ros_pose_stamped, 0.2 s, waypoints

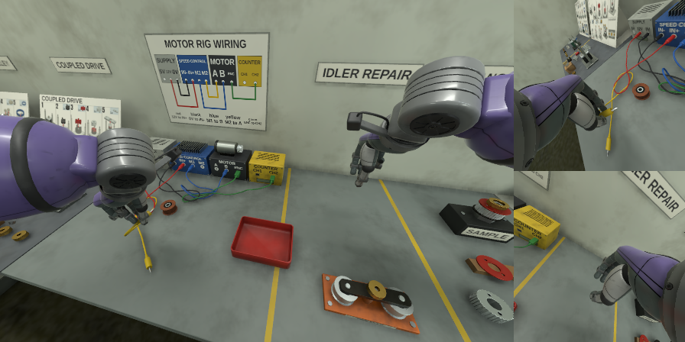R 456 -308 193, 0 0 -100, 87 -50 0, 26, tips 15 26 124, 23 67 125, 6 67 125, -10 40 66. L 492 209 112, 0 -1 -100, -53 -85 0, 6, tips 14 -34 124, 24 -55 126, 7 -55 125, -10 -43 56. Base. Camera 183 -16 444, 79 -15 -59, -18 -98 0
right_pose: {position: {x: 0.4557, y: -0.3084, z: 0.1931}, orientation: {x: 0.866, y: 0.500, z: -0.002, w: 0.001}}
right_gripper: {position: 0.0264}
right_thumb: {thumb_x: 0.0151, thumb_y: 0.0257, thumb_z: 0.1243}
right_index: {index_x: 0.0233, index_y: 0.0669, index_z: 0.1248}
right_middle: {middle_x: 0.0061, middle_y: 0.0672, middle_z: 0.1252}
right_ring: {ring_x: -0.0100, ring_y: 0.0403, ring_z: 0.0662}
left_pose: {position: {x: 0.4924, y: 0.2091, z: 0.1125}, orientation: {x: 0.962, y: -0.274, z: 0.002, w: 0.003}}
left_gripper: {position: 0.0061}
left_thumb: {thumb_x: 0.0139, thumb_y: -0.0340, thumb_z: 0.1243}
left_index: {index_x: 0.0236, index_y: -0.0555, index_z: 0.1258}
left_middle: {middle_x: 0.0066, middle_y: -0.0547, middle_z: 0.1250}
left_ring: {ring_x: -0.0100, ring_y: -0.0428, ring_z: 0.0559}
base: {forward: 0.0000, left: 0.0000, turn_left: 0.000}

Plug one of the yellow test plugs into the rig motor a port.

right_pose: {position: {x: 0.4557, y: -0.3085, z: 0.1928}, orientation: {x: 0.866, y: 0.501, z: -0.002, w: 0.000}}
right_gripper: {position: 0.0262}
right_thumb: {thumb_x: 0.0151, thumb_y: 0.0261, thumb_z: 0.1242}
right_index: {index_x: 0.0233, index_y: 0.0668, index_z: 0.1248}
right_middle: {middle_x: 0.0060, middle_y: 0.0677, middle_z: 0.1251}
right_ring: {ring_x: -0.0100, ring_y: 0.0401, ring_z: 0.0659}
left_pose: {position: {x: 0.4979, y: 0.2142, z: 0.1132}, orientation: {x: 0.988, y: -0.156, z: 0.000, w: 0.000}}
left_gripper: {position: 0.0000}
left_thumb: {thumb_x: 0.0162, thumb_y: -0.0474, thumb_z: 0.1204}
left_index: {index_x: 0.0222, index_y: -0.0478, index_z: 0.1229}
left_middle: {middle_x: 0.0062, middle_y: -0.0502, middle_z: 0.1227}
base: {forward: 0.0002, left: 0.0000, turn_left: 0.000}
